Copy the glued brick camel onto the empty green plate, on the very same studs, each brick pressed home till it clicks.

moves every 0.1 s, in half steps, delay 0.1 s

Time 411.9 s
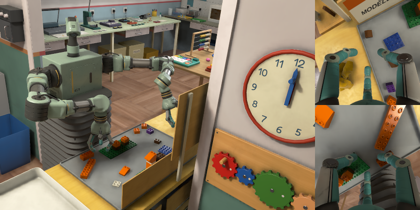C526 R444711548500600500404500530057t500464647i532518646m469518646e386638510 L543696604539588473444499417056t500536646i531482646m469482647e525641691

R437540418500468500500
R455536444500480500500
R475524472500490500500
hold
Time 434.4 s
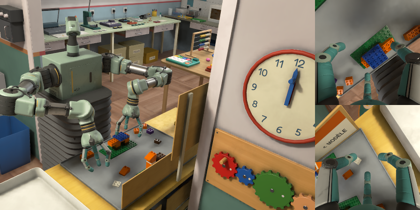C526 R454696502532588465410540518059t500463647i533519647m467519647e367631508 L479702583490597479426479436115t500568647i556467647m446469646e522647655

L559500505501516484500t500496500i496503500m505503500
L559504505501518484500t500496500i496502500m505503500
L559504505501518484500t500496500i496502500m505503500
L559504505501518484500t500496500i496502500m505503500
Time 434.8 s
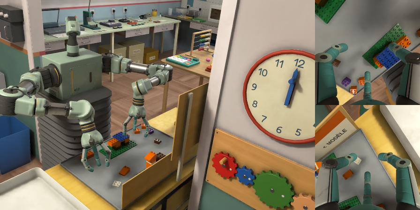C526 R454696502532588465410540518059t500463647i533519647m467519647e367631508 L491703584497598481418487445102t500562647i551471647m452472646e523643658

L559502505500520481500t500496500i496502500m505503500
L560504506500520481500t500496500i496502500m505503500
L559502505502520482500t500495500i496503500m504503500
L560504506503520481500t500495500i496503500m504503500
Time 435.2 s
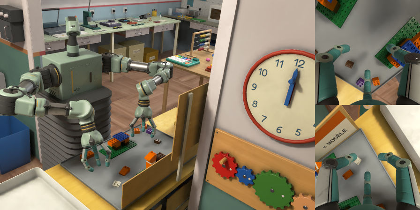C526 R454696502532588465410540518059t500463647i533519647m467519647e367631508 L500703584504598481412495454092t500558647i547473647m457475646e523641660

L559504505503520481500t500496500i496503500m504502500
L559504505503520481500t500496500i496502500m504502500
L559502505505520482500t500496500i496502500m504502500
L559502505505522482500t500495500i496502500m504502500
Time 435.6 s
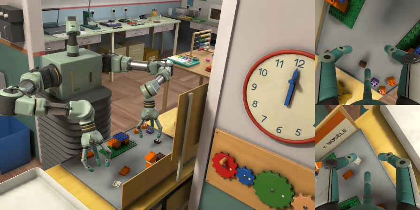C526 R454696502532588465410540518059t500463647i533519647m467519647e367631508 L511705585513598482406507466080t500552647i542476647m462478646e524637662

L559504505506522480500t500495500i496502500m504502500
L559504505505522482500t500495500i496502500m504502500
L558504507508520481500t500495500i496502500m504502500
L559504505507520483500t500495500i496502500m504502500
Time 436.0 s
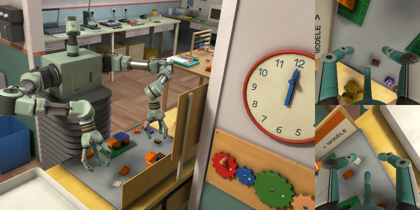C526 R454696502532588465410540518059t500463647i533519647m467519647e367631508 L520705585521596483404516477071t500546647i538478647m466480647e524636663

L559504505508520481500t500495500i496503500m504503500
L559504505507520483500t500495500i496503500m504503500
L559502505508520481500t500495500i495503500m504503500
L559502505507518483500t500495500i495502500m504502500
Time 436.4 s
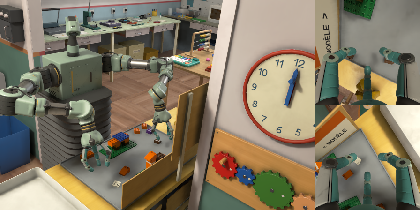C526 R454696502532588465410540518059t500463647i533519647m467519647e367631508 L531706586528595485404527489059t500540647i534481647m471483647e524635663

L559504505508518484500t500494500i495502500m504502500
L559504505508516484500t500494500i495503500m504502500
L559504505508518484500t500494500i496503500m504502500
L557504504507516486500t500494500i495503500m504502500
